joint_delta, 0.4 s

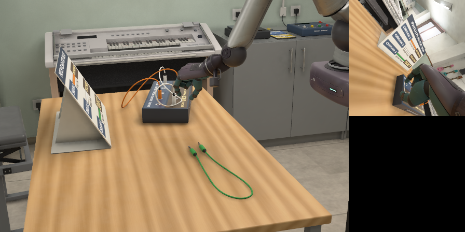R joints -2 39 -10 118 54 -38 -46, 533 -178 152, 5 -49 -87, 88 -39 27, 14, tips 15 26 124, 15 67 125, 6 43 74, -10 40 66, -21 39 60. Torso joints 761. Base. Camera 872 1288 615, -19 -92 -34, -98 21 -3

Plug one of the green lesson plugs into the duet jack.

R343588516462606455275501t501500500i500500500m500500499r500500500l499500500 B500500500
